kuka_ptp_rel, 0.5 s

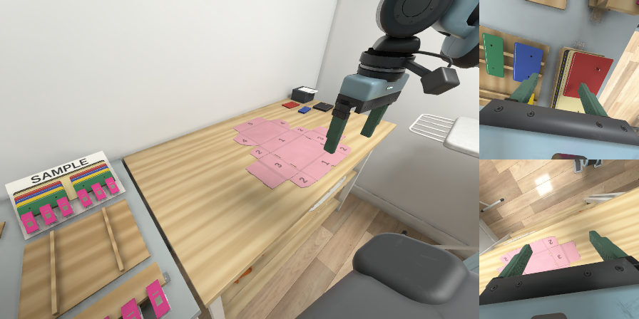R joints 30 115 22 118 122 -95 34, 370 -398 273, 0 0 -100, 0 100 0, 110. L joints 113 81 -77 120 -89 95 -43, 413 407 101, 0 0 -100, -99 -15 0, 77. Torso joints 355. Base. Camera 206 -43 468, 68 -39 -62, -50 -87 0

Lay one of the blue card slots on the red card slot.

R: PTP_REL {A1 0.28, A2 -0.03, A3 0.06, A4 -0.02, A5 0.11, A6 -0.22, A7 0.01}
L: PTP_REL {A1 -0.81, A2 -9.35, A3 -4.07, A4 -17.54, A5 -4.07, A6 -3.99, A7 -10.51}
SET_torso({t1 -1.2})
